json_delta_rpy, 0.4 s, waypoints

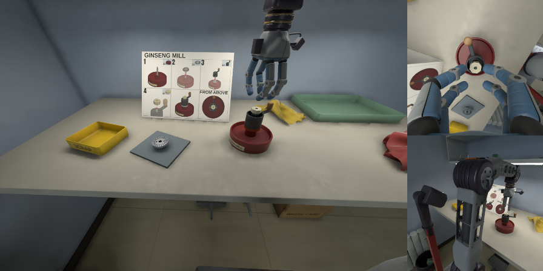R 751 37 187, 0 0 -100, -95 -32 0, 29, tips 18 -23 147, 18 22 146, -18 22 146, -18 -22 146. Camera 336 193 330, 80 3 -60, 4 -100 0

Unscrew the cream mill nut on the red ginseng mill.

{"arm": {"position": {"x": 0.0, "y": 0.0, "z": -7.0}, "rotation": {"roll": 0.0, "pitch": -0.1, "yaw": 0.0}, "index": {"index_x": 0.0, "index_y": 0.4, "index_z": 0.1}, "middle": {"middle_x": 0.0, "middle_y": 0.4, "middle_z": 0.1}, "ring": {"ring_x": 0.0, "ring_y": -0.4, "ring_z": 0.1}}}
